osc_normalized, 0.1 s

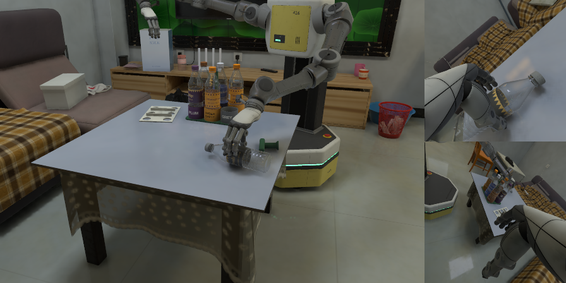R 434 -688 806, -3 0 -100, 39 92 -1, 99, tips 9 -7 133, 25 109 135, 6 109 135, -12 109 131. L 912 278 546, 24 3 -97, -96 -14 -24, 76, tips 11 -4 134, 25 -97 135, 6 -96 135, -11 -97 131. Base. Camera 1716 892 1022, -68 -61 -40, -66 75 0

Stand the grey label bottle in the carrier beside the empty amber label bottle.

[0.000, 0.000, 0.000, 0.000, 0.000, 0.000, -0.92, 0.000, 0.000, 0.000, 0.000, 0.000, 0.000, 0.000, 0.000, 0.000, 0.000, 0.000, 0.000, 0.006, 0.002, -0.024, 0.000, 0.000, 0.000, -0.33, 0.002, -0.010, 0.000, 0.000, 0.013, 0.000, 0.000, 0.011, 0.000, 0.000, 0.011, 0.000, 0.000, 0.000, 0.000]
